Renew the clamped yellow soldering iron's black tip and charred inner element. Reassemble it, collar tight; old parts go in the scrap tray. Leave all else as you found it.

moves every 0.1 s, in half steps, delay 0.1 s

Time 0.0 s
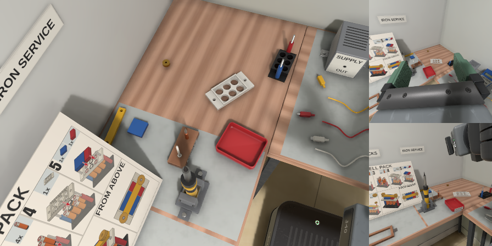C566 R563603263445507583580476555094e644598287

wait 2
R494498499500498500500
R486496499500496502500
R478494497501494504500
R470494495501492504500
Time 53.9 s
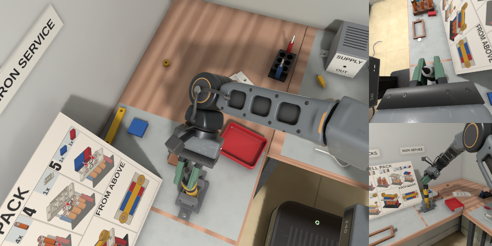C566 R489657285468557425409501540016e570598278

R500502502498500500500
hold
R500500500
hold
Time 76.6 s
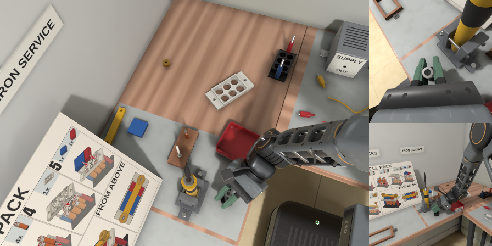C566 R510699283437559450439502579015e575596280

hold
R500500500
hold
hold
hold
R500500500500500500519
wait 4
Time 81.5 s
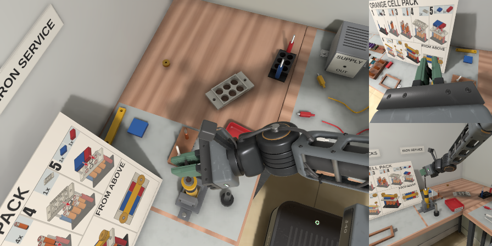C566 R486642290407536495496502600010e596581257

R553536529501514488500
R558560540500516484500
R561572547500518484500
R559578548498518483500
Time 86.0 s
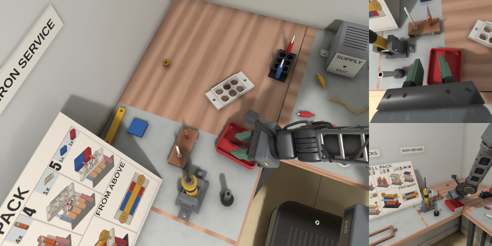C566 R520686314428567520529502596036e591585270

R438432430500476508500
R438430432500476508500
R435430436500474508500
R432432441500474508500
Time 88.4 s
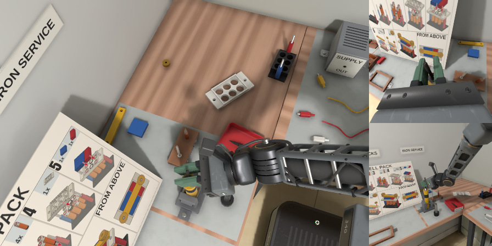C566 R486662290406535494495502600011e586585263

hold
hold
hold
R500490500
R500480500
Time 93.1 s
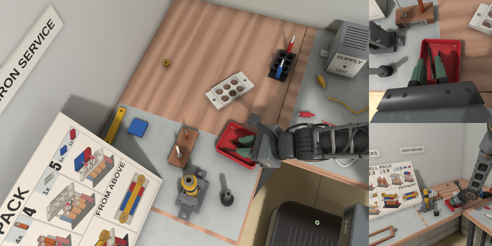C566 R525697319431569522532502595022e588588276

R439458496501486504500
R417470495503482507500
R405478494502480509500
R402478496500478508500
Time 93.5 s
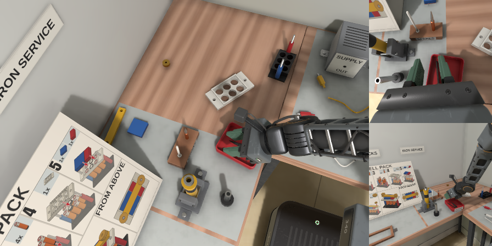C566 R514688318427567516523502597035e587587273

R404478496500478508500
R404478496500478508500
R407478493500480508500
R417480495500482508500
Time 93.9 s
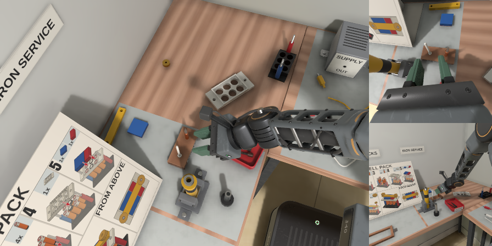C566 R493684317422562504507503600035e579592276

R435484497500486508500
R455490498501490506500
R478494499
R494498501500498502500
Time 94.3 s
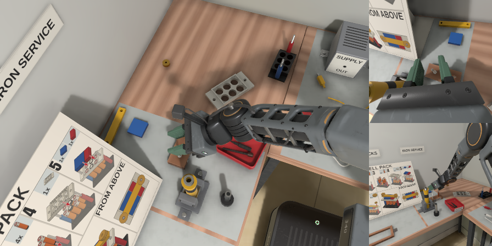C566 R479681316419558496496502600035e572597279

hold
R502500500500500500500
R500502500
R502514500
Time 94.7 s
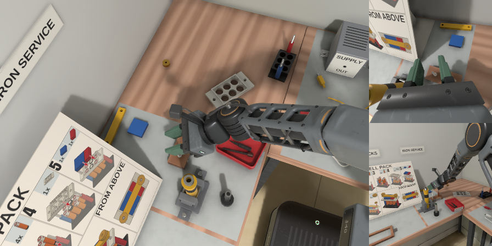C566 R478680316419558495496503600035e572598279

R504532501
R504546501
R502554500
R500552500
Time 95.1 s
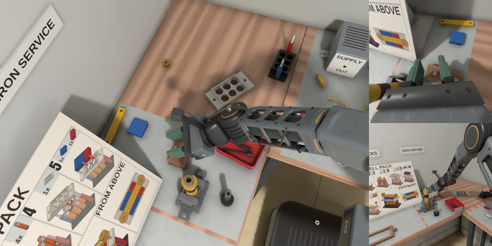C566 R479686316419558495496503600035e570600281

R500546500
R500538500
R500530500
R500516500
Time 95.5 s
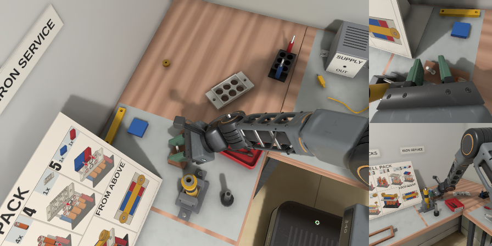C566 R479696316419558495496503600035e566605284

hold
R500500500
hold
R500500500500500500466
hold
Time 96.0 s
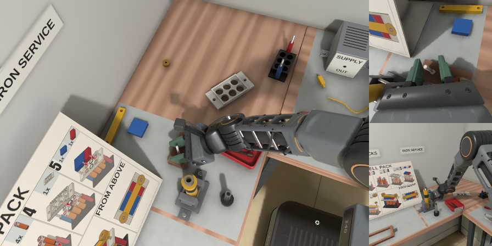C566 R479698316419558495496502600035e565606284

hold
hold
hold
hold
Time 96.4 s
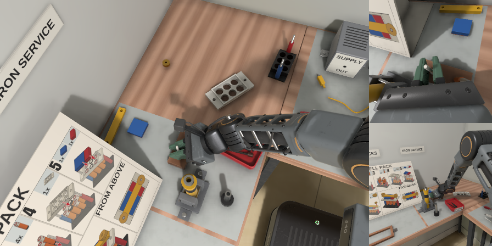C566 R479698316419558495496502600009e565606284

hold
hold
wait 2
R500486500
R500472500
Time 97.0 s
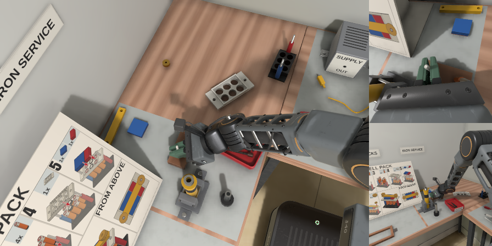C566 R479698316419558495496503600005e565606284

R500458500
R500450500
R500436500
R503426497
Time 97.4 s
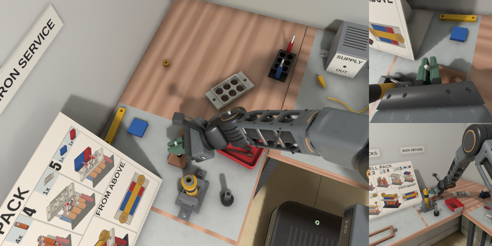C566 R479689316419558495496503600005e568602282

R506420483
R510420465
R517420446
R522424433
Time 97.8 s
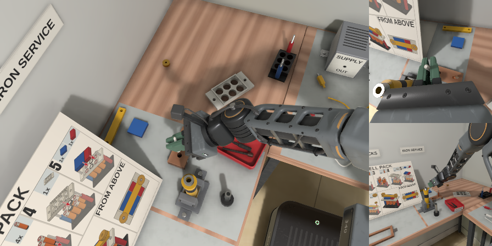C566 R480672311419558495496502600005e575594275

R525428426
R523434425
R522448433
R517466446
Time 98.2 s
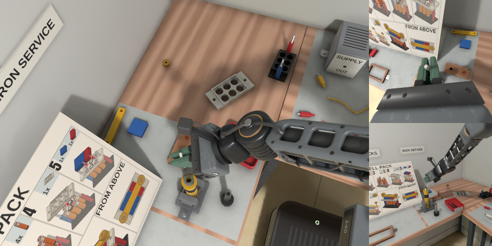C566 R485657296418558495496502600005e587585263

R512494466
R506514483
R501516494
R500506500500500498500
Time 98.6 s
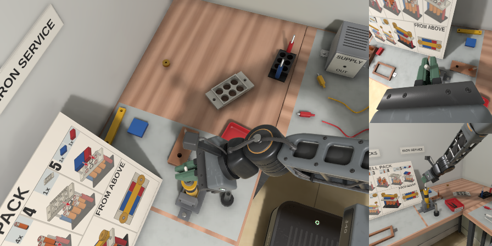C566 R487657290419558495496502600005e592582259

hold
hold
hold
R500502500
R500506500
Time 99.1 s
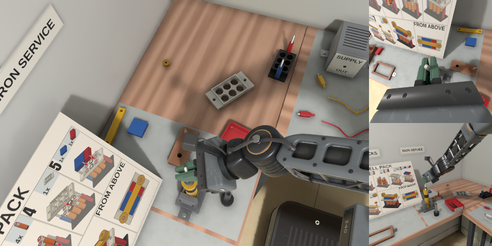C566 R488657290419559495496502600005e592582259

R500508500
R500508500500500502500
R500506500
R500506500
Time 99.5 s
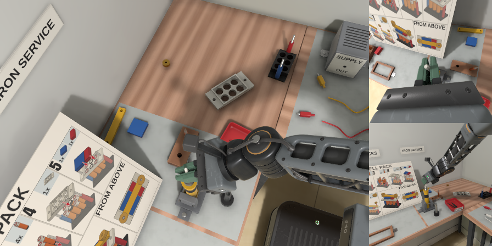C566 R488658290419558495496502600005e591583259

R500506500
R500508500
hold
hold
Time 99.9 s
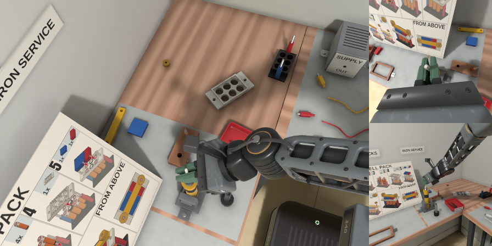C566 R487659290418558495496502600005e591583260

hold
R500506500
R500510500
R500514500
R500514500
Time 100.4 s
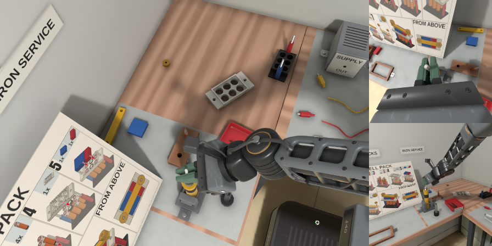C566 R487660290418558495496502600005e590583260

R500516500
R500516500
R500516500
R500516500
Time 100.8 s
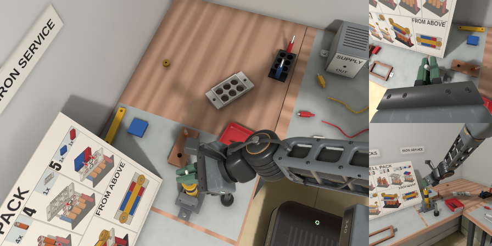C566 R488662290418557495496502600005e589583260

hold
hold
R500510500
R500504500
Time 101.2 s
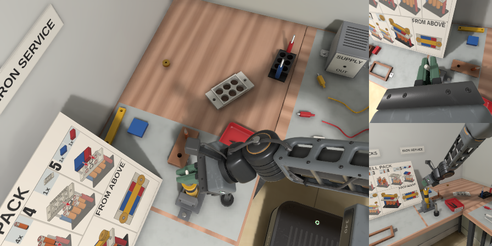C566 R488662290418557495496502600005e589583260

R500500500
R500496500
hold
hold
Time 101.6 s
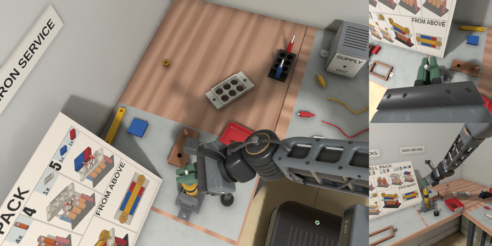C566 R487662290419558495496502600005e589583260

R500498500
R500500500500500500532
hold
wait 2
R500500500
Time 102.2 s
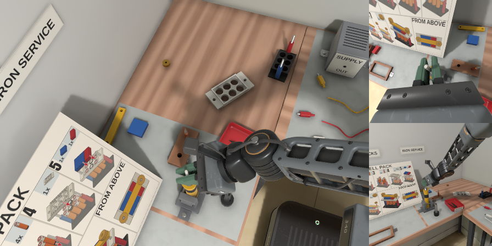C566 R487662290419558495496502600014e589583260

hold
hold
hold
hold
R516492502
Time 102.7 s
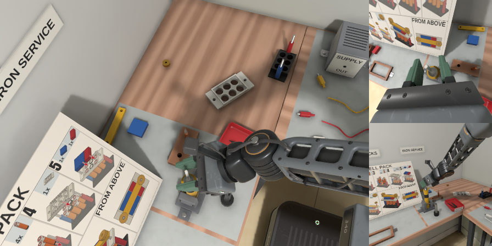C566 R487662290419558495496502600037e589583260

R534484502
R552480506500500500497
R557486511
R543498520
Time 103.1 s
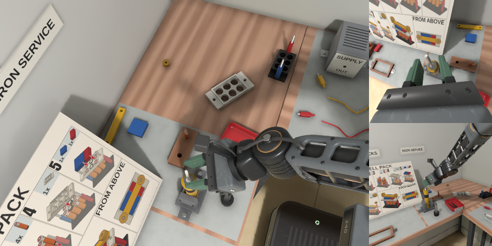C566 R494659290419558495496502600037e595582258

R522510528
R497526547
R481538565
R468548577
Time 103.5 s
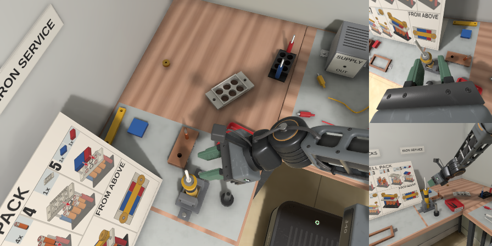C566 R499661296419558495496502600034e596582260

R464550578
R462548577
R459548579
R458548576
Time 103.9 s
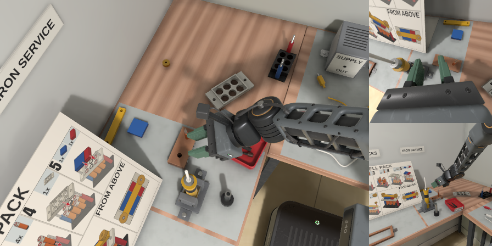C566 R492671312419558495495503600034e583589273

R459544571
R469534554
R479522538
R488510518
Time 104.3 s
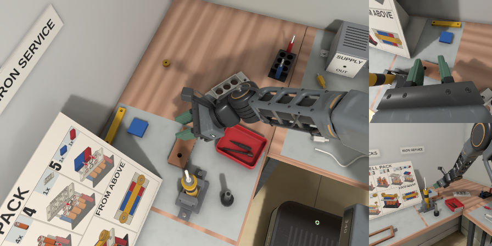C566 R484680327419558494495503600034e574599284

R495502505
hold
hold
R500500500
R500502500
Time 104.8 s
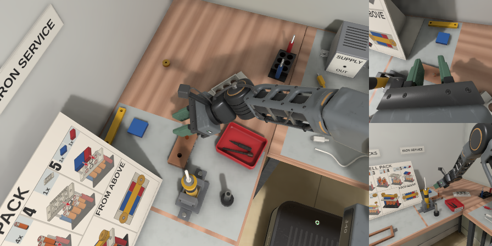C566 R482681329419558495496503600034e573601285

R500516500
R500534500
R500548500
R500554500
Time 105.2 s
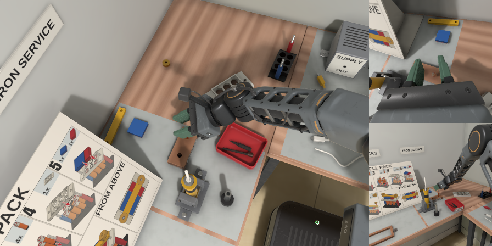C566 R482686329419558495496503600034e572602286

R500552500
R500548500
R500540500
R500530500
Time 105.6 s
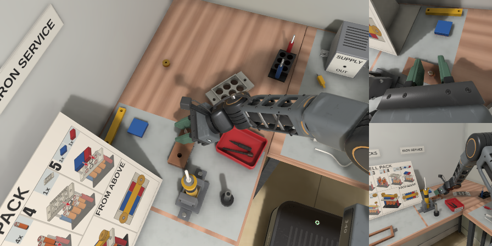C566 R482697329419558495496503600034e568608290

R500516500
hold
hold
R500500500500500500467
hold
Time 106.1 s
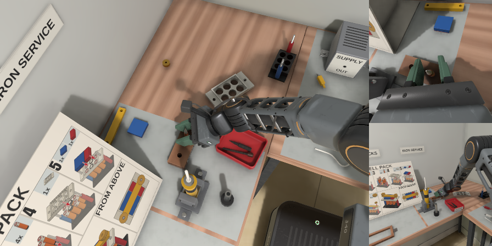C566 R482700329419558495496502600034e567610291

hold
hold
hold
hold
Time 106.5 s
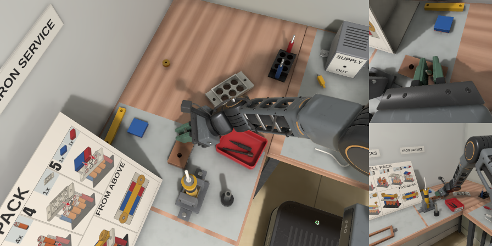C566 R482700329419558495496502600011e567610291

hold
hold
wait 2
R500484500
R500466500
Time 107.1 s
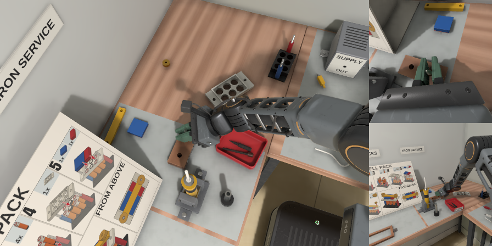C566 R482700329419558495496502600010e567610291

R500450500
R499442496
R496428481
R494416462
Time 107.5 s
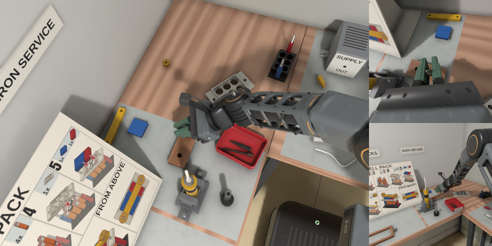C566 R482689328419558495496502600010e570605288

R494410447
R495412441
R498414438
R501416434
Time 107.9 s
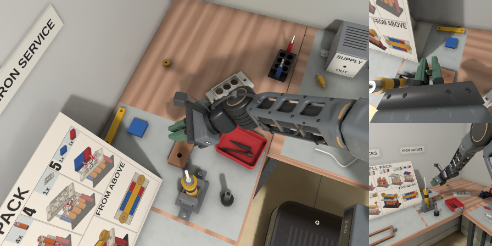C566 R481670318419558495496502600010e576595278

R504418431
R508420430
R513422427
R515428427
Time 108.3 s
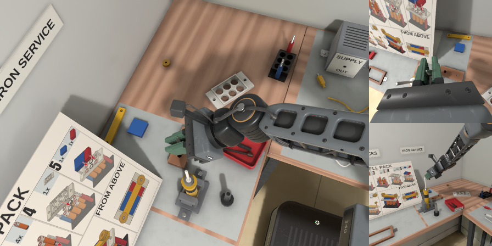C566 R482653303419558495496502600010e585586266

R514444438
R514460450
R509488469
R506510485
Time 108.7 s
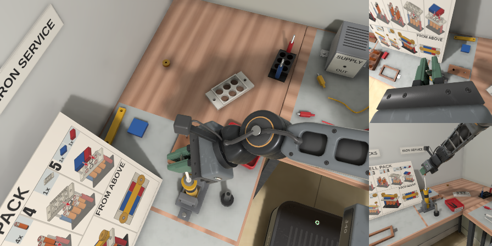C566 R485642291419558495496502600010e595581257

R501516496
hold
hold
hold
hold
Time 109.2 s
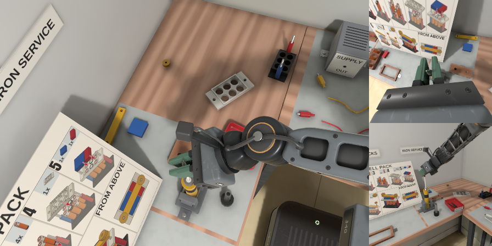C566 R486645290419558495496502600010e596581257

R500502500
R500504500
R500506500
R500506500
R500506500
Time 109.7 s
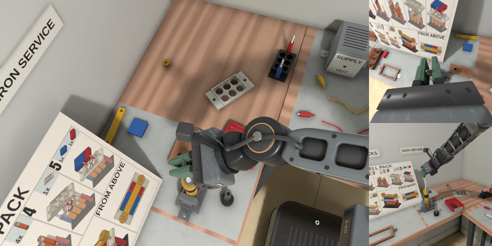C566 R486646290419558495495502600010e595581257

R500506500
R500506500
R500506500
hold
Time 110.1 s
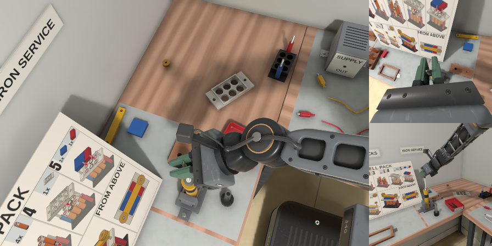C566 R486647290419558495495502600010e595581257

hold
hold
R500510500
R502522500
R500526500
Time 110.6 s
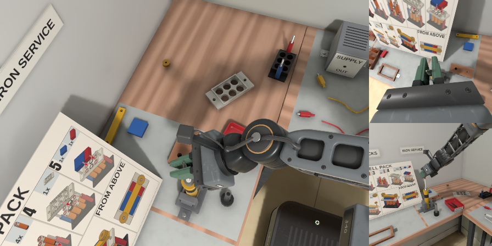C566 R486648290419558495495502600010e594582257

R500524502
R500518500
R500514500
R500510500
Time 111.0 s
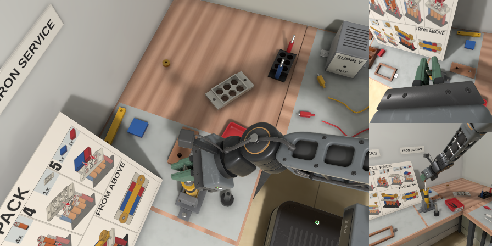C566 R486653290419558495496502600010e593582258

R500508500
hold
hold
hold
R500500500
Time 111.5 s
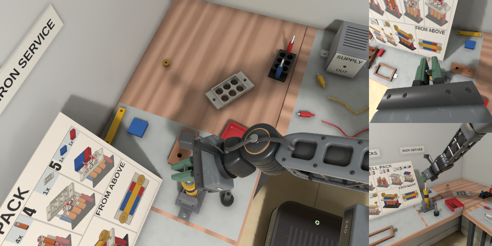C566 R486654290419558495496502600010e592582259

hold
hold
hold
R500500500500500500520
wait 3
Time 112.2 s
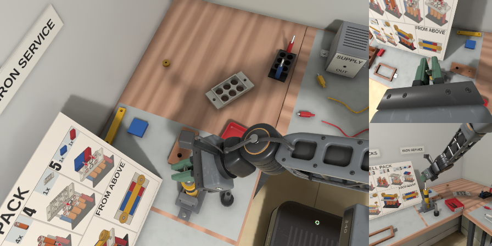C566 R486654290419558495496502600010e592582259

hold
hold
hold
hold
R506498501
